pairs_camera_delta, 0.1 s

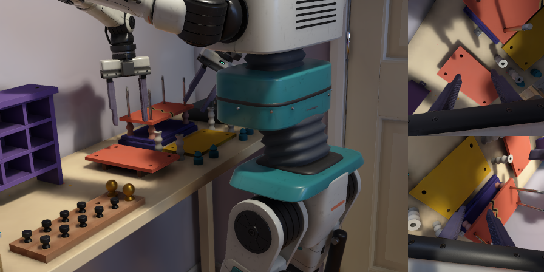R -28 -102 1700, -52 84 15, -84 -47 -27, 52. L -203 -47 1505, 7 98 21, 94 -13 31, 71. Base. Camera 510, -4 -96 -29

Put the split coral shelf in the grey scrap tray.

R: position x=-10 y=+9 z=-14 rotation rx=-2.6 ry=-8.0 rz=+4.1 | L: position x=-33 y=+6 z=+5 rotation rx=-0.8 ry=-9.0 rz=-2.8 grip=+23 | base forward=+0 left=+0 turn_left=+0.0
